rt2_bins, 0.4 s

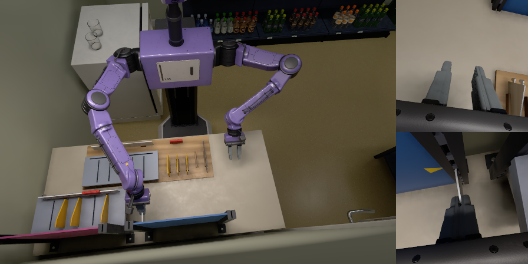R 732 -214 159, 47 0 -88, 0 -100 0, 3. L 512 243 137, 70 0 -72, 1 -100 0, 32. Base. Camera 859 11 1205, -42 5 -90, 10 100 1

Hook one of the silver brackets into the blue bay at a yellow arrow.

0 129 128 120 128 128 128 255 128 128 128 128 128 128 168 128 128 128
